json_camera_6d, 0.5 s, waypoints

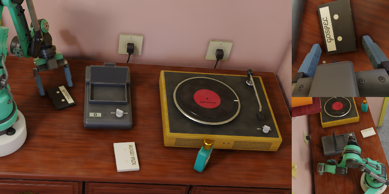R -264 -30 1270, 18 93 32, -86 31 -41, 76. Camera 1658, 11 -72 -69
{"arm": {"position": [-0.264, -0.030, 1.270], "rotation": [0.479, 0.196, -0.856, -0.858, 0.309, -0.409], "gripper": 0.076}}

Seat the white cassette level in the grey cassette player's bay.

{"arm": {"position": [-0.255, -0.065, 1.230], "rotation": [0.479, 0.197, -0.855, -0.858, 0.309, -0.410], "gripper": 0.076}}
